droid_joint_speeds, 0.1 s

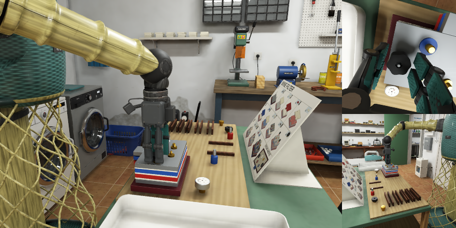R joints 97 61 63 111 85 70 -123, 667 -338 985, 1 -1 -100, 10 99 -1, 45. Torso joints 822. Base. Camera 793 -949 1266, -14 95 -27, 99 14 0

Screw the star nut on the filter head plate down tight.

[0.00, 0.03, -0.01, 0.02, -0.02, -0.05, -0.16, 0.77, 0.001, 0.000, 0.000, 0.00]
